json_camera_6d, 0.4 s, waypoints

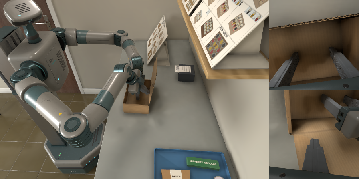R 74 16 1002, 50 40 76, 10 -91 41, 0. L 28 28 1176, 6 72 69, 14 -69 71, 79. Base. Camera 845, -5 -72 -69
{"right": {"position": [0.074, 0.016, 1.002], "rotation": [-0.858, 0.125, 0.499, 0.105, -0.907, 0.408], "gripper": 0.000}, "left": {"position": [0.028, 0.028, 1.176], "rotation": [-0.989, -0.046, 0.142, 0.135, -0.688, 0.713], "gripper": 0.079}, "base": [0.000, 0.000, 0.000]}

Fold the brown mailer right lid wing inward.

{"right": {"position": [-0.016, 0.027, 1.001], "rotation": [-0.902, 0.106, 0.418, 0.113, -0.877, 0.467], "gripper": 0.000}, "left": {"position": [0.028, 0.037, 1.185], "rotation": [-0.988, -0.047, 0.146, 0.137, -0.689, 0.712], "gripper": 0.079}, "base": [0.000, 0.000, 0.000]}
